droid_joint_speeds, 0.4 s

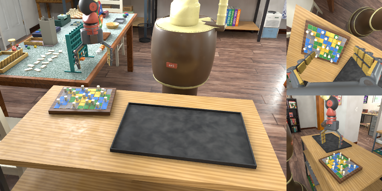R joints 28 22 34 89 0 34 -75, 531 -270 172, 0 0 -100, -72 69 0, 132. Torso joints 383. Camera 1436 409 668, -78 -37 -51, -43 90 0

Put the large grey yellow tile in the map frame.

done
